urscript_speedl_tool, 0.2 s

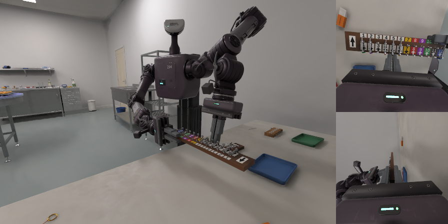R 26 211 510, 58 0 -81, 4 100 2, 12. L 144 192 451, -17 98 -12, -58 0 82, 2. Camera 295, 0 23 97, 100 2 0

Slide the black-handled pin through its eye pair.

speedl(in_tool([0.000, 0.000, 0.000, 0.00, 0.00, 0.00]), a=5) # right
rq_move(255) # right
speedl(in_tool([0.000, 0.000, 0.000, 0.00, 0.00, 0.00]), a=5) # left
rq_move(255) # left
